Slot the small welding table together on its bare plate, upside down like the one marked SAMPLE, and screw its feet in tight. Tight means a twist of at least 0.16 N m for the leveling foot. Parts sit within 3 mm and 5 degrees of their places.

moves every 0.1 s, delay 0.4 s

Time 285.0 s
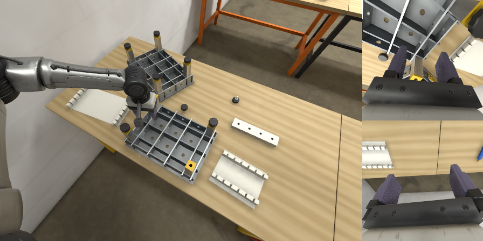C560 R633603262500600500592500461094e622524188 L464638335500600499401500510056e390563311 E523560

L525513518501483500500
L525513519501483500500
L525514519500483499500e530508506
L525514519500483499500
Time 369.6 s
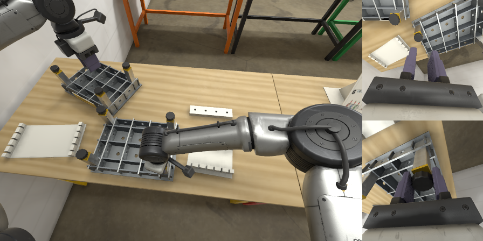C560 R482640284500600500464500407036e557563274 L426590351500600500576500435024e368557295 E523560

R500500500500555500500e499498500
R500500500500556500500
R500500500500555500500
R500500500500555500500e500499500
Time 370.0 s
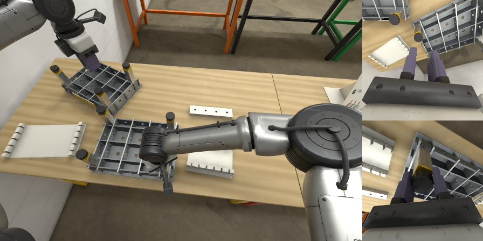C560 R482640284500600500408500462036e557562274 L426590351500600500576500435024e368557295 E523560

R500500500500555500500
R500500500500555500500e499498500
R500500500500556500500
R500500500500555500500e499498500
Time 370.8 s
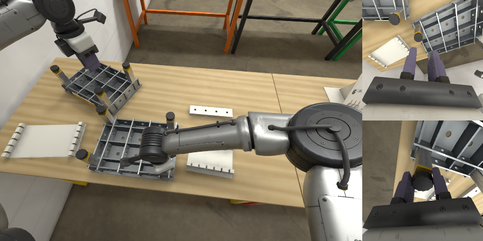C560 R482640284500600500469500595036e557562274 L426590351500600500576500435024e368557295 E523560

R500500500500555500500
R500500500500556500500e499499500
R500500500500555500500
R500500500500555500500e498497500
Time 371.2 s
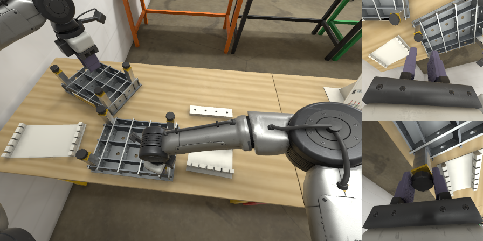C560 R482640284500600500548500588036e557561274 L426590351500600500576500435024e368557295 E523560

R500500500500555500500
R500500500500555500500
R500500500500556500500e498497500
R500500500500556500500
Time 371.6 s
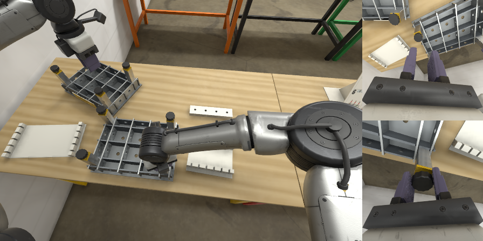C560 R482640284500600500597500524036e556561274 L426590351500600500576500435024e368557295 E523560

R500500500500555500500
R500500500500555500500e498497500
R500500500500551500514
R500500500500532500510
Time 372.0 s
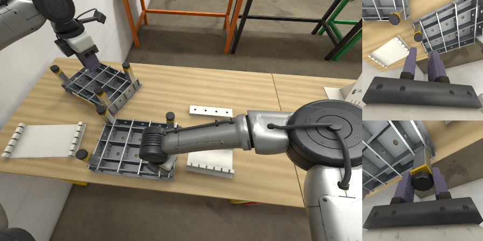C560 R482640284500600500583500445036e556560274 L426590351500600500576500435024e368557295 E523560

R500500500500512500500
hold
hold
hold
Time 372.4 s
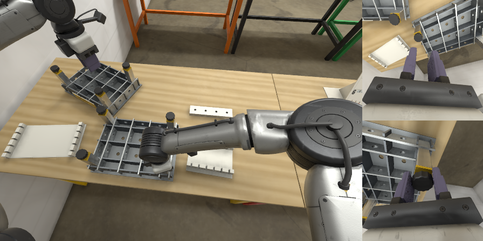C560 R482640284500600500523500403036e555559274 L426590351500600500576500435024e368557295 E523560

R500500500500496500500
R500500500500477500500
R500500500500457500500e501501500
R500500500500447500500
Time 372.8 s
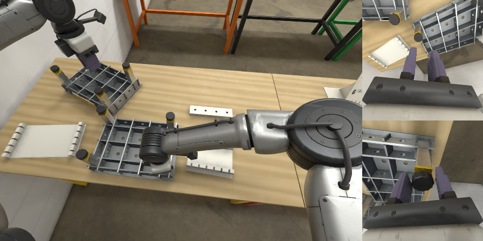C560 R482640284500600500519500402046e555559274 L426590351500600500576500435024e368557295 E523560

R500500500500445500500
R500500500500445500500e500501500
R500500500500445500500
R500500500500445500500
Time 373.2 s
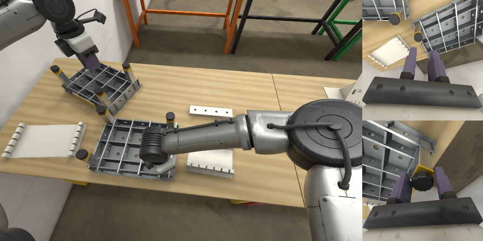C560 R482640284500600500558500419046e556560274 L426590351500600500576500435024e368557295 E523560

R500500500500445500500e501501500
R500500500500445500500
R500500500500445500500
R500500500500445500500e500501500
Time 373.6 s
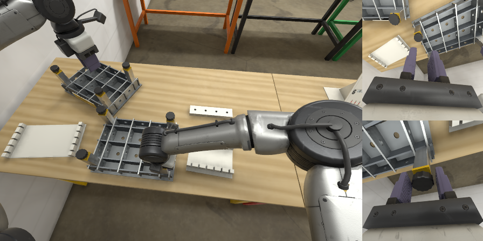C560 R482640284500600500599500487046e556560274 L426590351500600500576500435024e368557295 E523560

R500500500500445500500
R500500500500445500500
R500500500500445500500e500500500
R500500500501444500500
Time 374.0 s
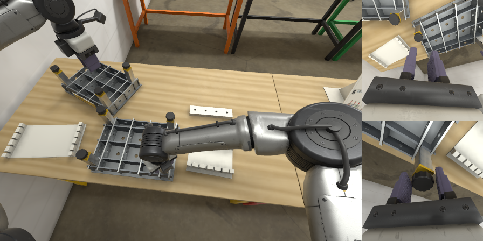C560 R482640284500600500577500564046e557562274 L426590351500600500576500435024e368557295 E523560

R500500500501445500500
R500500500500445500500e500500500
R500500500500445500500
R500500501500445500500
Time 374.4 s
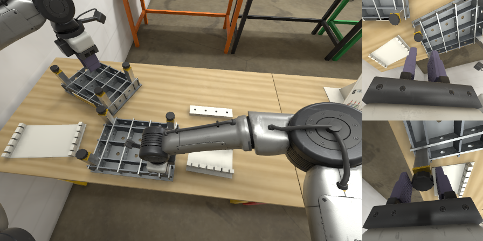C560 R482640284500600500506500600046e557562274 L426590351500600500576500435024e368557295 E523560

R500500500500445500500e500501500
R500500500500445500500
R500500500500445500500
R500500500500445500500e500499500
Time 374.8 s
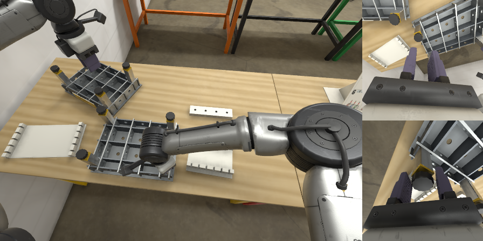C560 R482640284500600500431500572046e557562274 L426590351500600500576500435024e368557295 E523560

R500500500501445500500
R500500500501445500500
R500500500500445500500
R500500500500445500500e499499500
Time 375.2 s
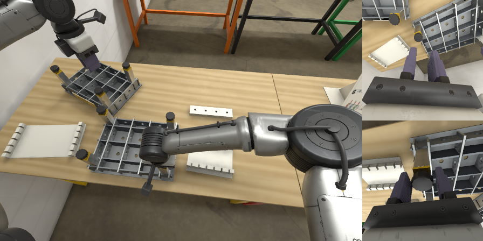C560 R482640284500600500400500498046e557563274 L426590351500600500576500435024e368557295 E523560

R500500500500448500500
R500500500500467500500
hold
hold
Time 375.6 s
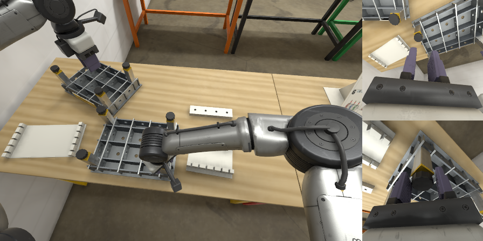C560 R482640284500600500433500426046e557563274 L426590351500600500576500435024e368557295 E523560

R501500500500500500460
R500500500500500500460
R500500500500500500460
hold
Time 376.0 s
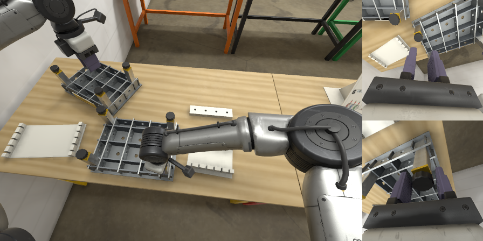C560 R482640284500600500467500406046e557563274 L426590351500600500576500435024e368557295 E523560

hold
hold
hold
R500500500500501500463
hold
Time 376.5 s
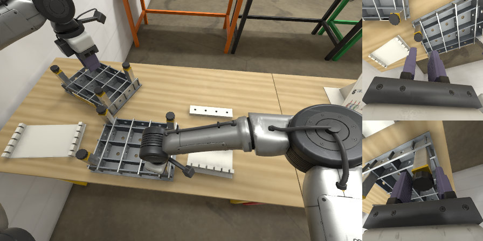C560 R482640284500600500467500405046e557563274 L426590351500600500576500435024e368557295 E523560

hold
hold
hold
hold
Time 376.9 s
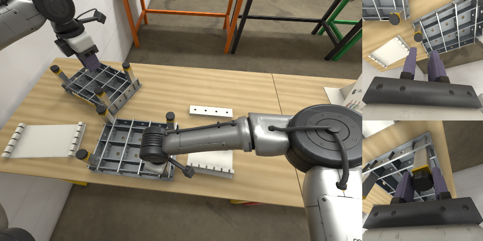C560 R482640284500600500467500406037e557563274 L426590351500600500576500435024e368557295 E523560

R500500500500522500500
R500500500500544500500e499498500
R500500500500552500500
R500500500500553500500
R500500500500553500500e500499500
R500500500499553500500
R500500500499553500500e499498500
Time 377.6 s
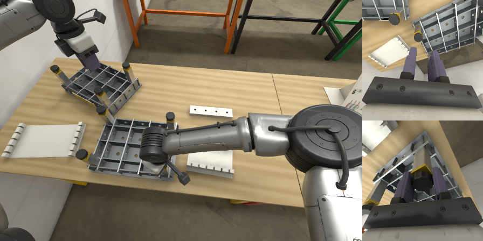C560 R482640284500600500439500421037e557563274 L426590351500600500576500435024e368557295 E523560

R500500500500553500500
R500500500500553500500
R500500500500554500500e500499500
R500500500500554500500
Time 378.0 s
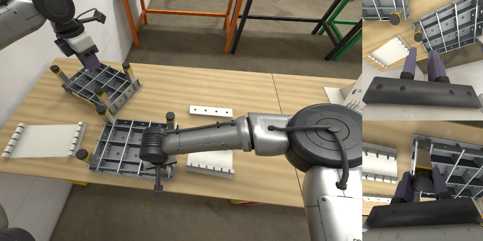C560 R482640284500600500401500487037e557563274 L426589351500600500576500435024e368557295 E523560

R500500500500553500500
R500500500500553500500e499498500
R500500500500553500500
R500500500500553500500
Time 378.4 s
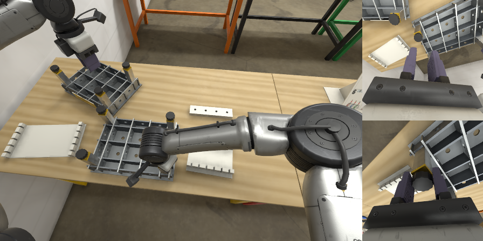C560 R482640284500600500421500562037e557562274 L426589351500600500576500435024e368557295 E523560

R500500500500553500500e499498500
R500500500500553500500
R500500500500553500500
R500500500500554500500e499498500
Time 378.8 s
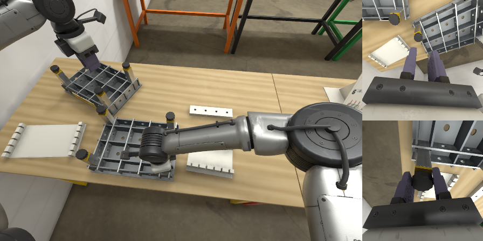C560 R482640284500600500489500599037e557562274 L426590351500600500576500435024e368557295 E523560

R500500500500553500500
R500500500500553500500
R500500500500553500500e499499500
R500500500500554500500
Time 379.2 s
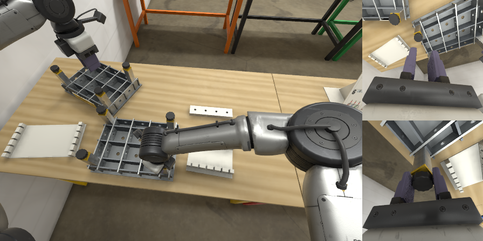C560 R482640284500600500563500578037e557562274 L426590351500600500576500435024e368557295 E523560

R500500500500554500500
R500500500500553500500e499497500
R500500500500550500500
R500500500500532500500
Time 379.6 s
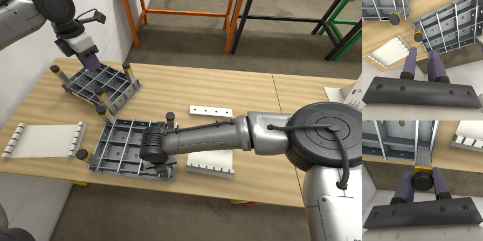C560 R482640284500600500600500510037e556561274 L426590351500600500576500435024e368557295 E523560

R500500500500513500500
hold
hold
R500500500500497500500
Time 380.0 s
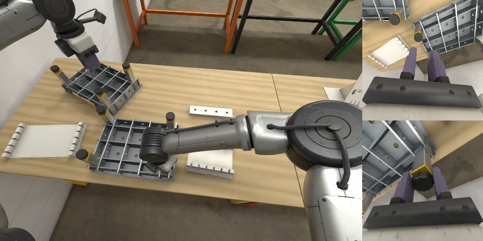C560 R482641284500600500578500438037e556560274 L426590351500600500576500435024e368557295 E523560

R500500500500495500520
R500500500500496500500
R500500500500498500500
hold
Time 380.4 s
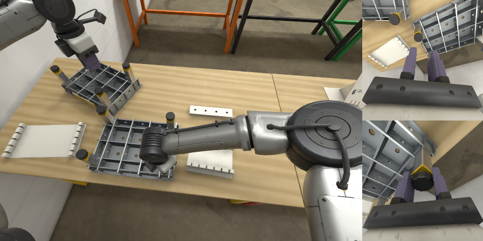C560 R482640284500600500572500430036e556560274 L426590351500600500576500435024e368557295 E523560

hold
hold
hold
hold
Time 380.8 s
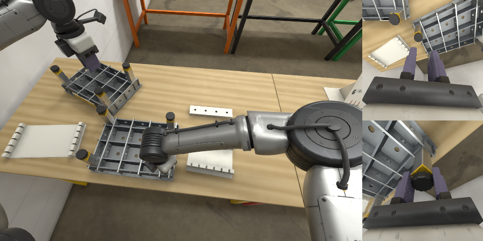C560 R482640284500600500575500434041e556561274 L426590351500600500576500435024e368557295 E523560

R500484500 L500500500500500500536
R501467499
R505458494e508471494
R508457486e514467491
R514462475
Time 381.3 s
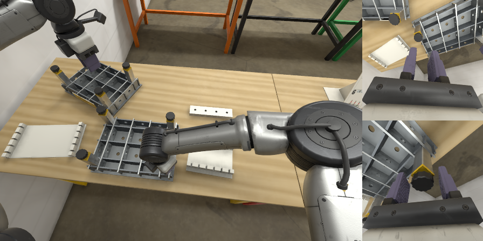C560 R482640284500600500575500434056e556561274 L426590351500600500576500435024e368557295 E523560

R518469468
R517477470
R513484477
R507492488
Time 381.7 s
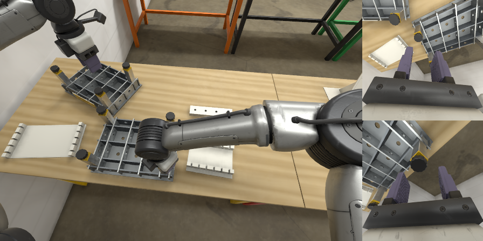C560 R484624281500600500575500434056e560549271 L426590351500600500576500435041e368557295 E523560

hold
hold
hold
hold
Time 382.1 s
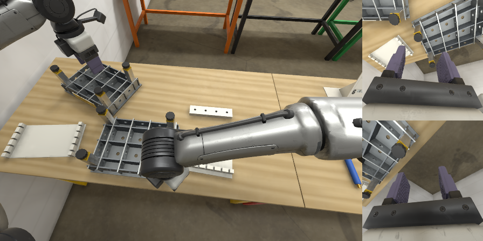C560 R491613270500600500575501434056e568541267 L426590351500600500576500435060e368557295 E523560

hold
hold
hold
hold
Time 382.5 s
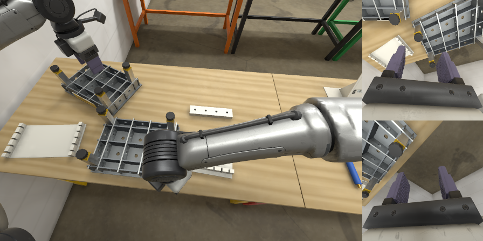C560 R491613269500600500575500434056e569540267 L426590351500600500576500435060e368557295 E523560

hold
hold
hold
hold
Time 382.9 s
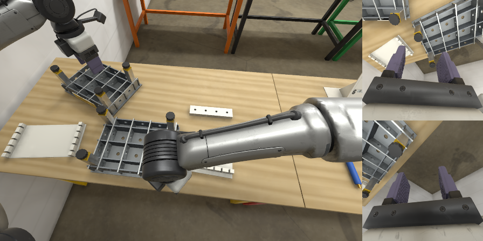C560 R491613269500600500575500434056e569540267 L426590351500600500576500435060e368557295 E523560

done
